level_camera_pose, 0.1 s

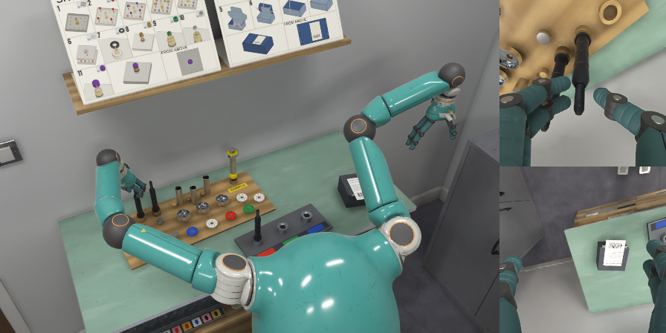R 568 970 1204, 0 100 0, -96 0 -26, 126, tips 0 -75 146, 12 74 147, -12 74 147. L -421 1212 1225, 12 93 36, -95 1 31, 23, tips 0 20 145, 12 -20 146, -12 -20 146. Base. Camera 1376, -1 67 74, 100 1 0
R642743551500600500404500474126t500500500i500500500m500500500 L395803556512593536405501531023t500500500i500500500m500500500 B500500500

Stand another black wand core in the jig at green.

L395808556512593536405501531027t500502501i500499501m500499501
